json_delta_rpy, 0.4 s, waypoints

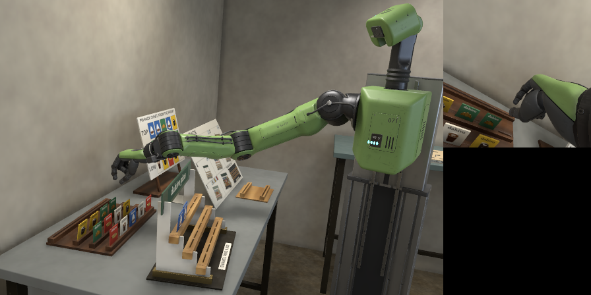R 472 -716 134, 6 -37 -93, 19 -91 38, 0, tips 20 41 124, 21 67 125, 5 34 76, -9 33 67. Base. Camera 1313 208 552, -82 -53 -23, -55 83 7

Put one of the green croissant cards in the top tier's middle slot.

{"arm": {"position": {"x": 20.0, "y": -6.3, "z": -61.4}, "rotation": {"roll": 0.1, "pitch": -0.5, "yaw": 9.9}, "thumb": {"thumb_x": 0.6, "thumb_y": -0.3, "thumb_z": 0.5}, "index": {"index_x": 0.0, "index_y": -0.1, "index_z": 0.0}, "middle": {"middle_x": 0.0, "middle_y": -0.4, "middle_z": 0.7}, "ring": {"ring_x": -0.7, "ring_y": -0.7, "ring_z": 0.4}}}
